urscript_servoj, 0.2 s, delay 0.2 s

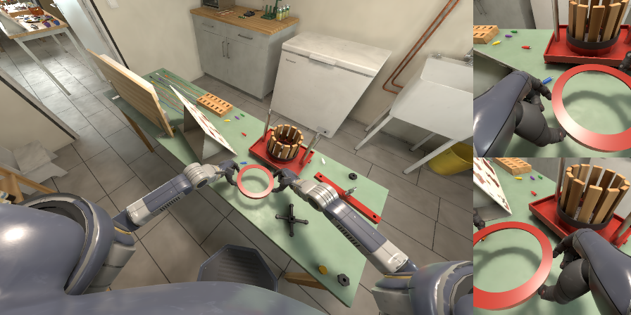R joints 79 42 -116 106 27 -40 57, 440 -101 842, 1 49 -87, 100 -3 0, 33, tips 13 14 125, 14 80 126, 6 44 74, -10 40 66, -22 39 60. L joints 73 35 -110 104 26 -45 52, 444 63 843, -2 -49 -87, -100 3 0, 33, tips 13 -14 125, 14 -81 126, 6 -44 74, -10 -41 66, -21 -39 60. Torso joints 618. Base. Camera 104 11 1470, 58 9 -81, 15 -99 0
servoj([1.3765, 0.7393, -2.0176, 1.8507, 0.4759, -0.7067, 0.9993]) # right
rq_move(167) # right
set_thumb([0.013, 0.014, 0.125]) # right
set_index([0.014, 0.080, 0.126]) # right
set_middle([0.006, 0.044, 0.074]) # right
set_ring([-0.010, 0.040, 0.066]) # right
set_little([-0.022, 0.039, 0.060]) # right
servoj([1.2772, 0.6116, -1.9184, 1.8162, 0.4606, -0.7833, 0.9071]) # left
rq_move(167) # left
set_thumb([0.013, -0.014, 0.125]) # left
set_index([0.014, -0.081, 0.126]) # left
set_middle([0.006, -0.044, 0.074]) # left
set_ring([-0.010, -0.041, 0.066]) # left
set_little([-0.021, -0.039, 0.060]) # left
set_torso([0.618])
set_base([0.000, 0.000, 0.0000])

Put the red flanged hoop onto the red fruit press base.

servoj([1.1385, 1.0155, -1.7216, 1.8668, 0.8452, -0.8323, 0.9144]) # right
rq_move(172) # right
set_thumb([0.019, 0.015, 0.124]) # right
set_index([0.017, 0.077, 0.126]) # right
set_middle([0.006, 0.044, 0.075]) # right
set_little([-0.021, 0.039, 0.060]) # right
servoj([0.9083, 0.6439, -1.5280, 1.9028, 0.4369, -1.0857, 1.0823]) # left
rq_move(206) # left
set_thumb([0.017, -0.019, 0.124]) # left
set_index([0.016, -0.075, 0.125]) # left
set_middle([0.006, -0.044, 0.073]) # left
set_little([-0.021, -0.039, 0.059]) # left
set_base([0.000, 0.000, -0.0003])
